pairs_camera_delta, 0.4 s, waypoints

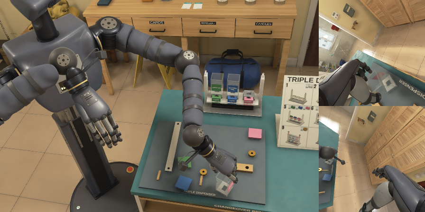R -152 63 937, 12 71 70, 63 49 -60, 96, tips 15 -12 123, 21 106 124, 4 106 125, -13 107 122, -28 104 102. L 237 252 1176, 27 53 80, -78 -37 51, 41, tips 14 -8 124, 14 -85 125, 6 -44 74, -10 -40 66, -21 -39 60. Base. Camera 1123, -12 -71 -70

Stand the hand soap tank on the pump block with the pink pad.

L: position x=+1 y=+7 z=+7 rotation rx=+0.0 ry=+0.3 rz=-0.3 thumb thumb_x=+0 thumb_y=+0 thumb_z=+0 index index_x=+0 index_y=+0 index_z=+0 middle middle_x=+0 middle_y=+0 middle_z=+0 ring ring_x=+0 ring_y=+0 ring_z=+0 little little_x=+0 little_y=+0 little_z=+0 | base forward=+0 left=+0 turn_left=+0.0
